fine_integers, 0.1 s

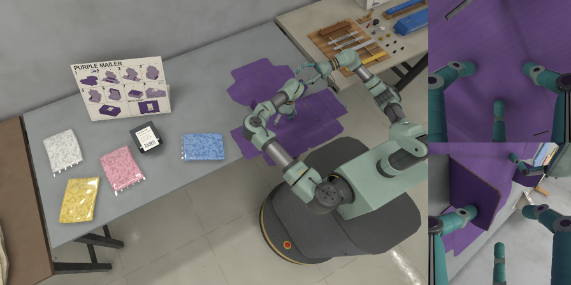R 602 -159 905, 21 86 -45, 19 42 89, 72, tips 0 -44 146, 38 22 147, -39 22 146. L 497 22 817, 0 0 -100, 100 -1 0, 73, tips 0 45 147, 40 -23 146, -37 -22 146. Base. Camera 26 657 1978, 39 -20 -90, -46 -89 0
60208,-15875,90529,4229,25754,15929,7173,0,-4367,14640,3776,2172,14674,-3855,2197,14647,49729,2194,81700,-22364,-22059,-70,7317,0,4461,14683,3965,-2250,14597,-3742,-2229,14567,0,0,0

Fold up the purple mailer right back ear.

59897,-10796,89532,3390,26794,14043,7150,0,-4282,14630,3779,2217,14745,-3858,2232,14606,49700,2317,80587,-22411,-22020,-4,7214,0,4375,14594,3765,-2150,14697,-3786,-2178,14633,0,-2,-2
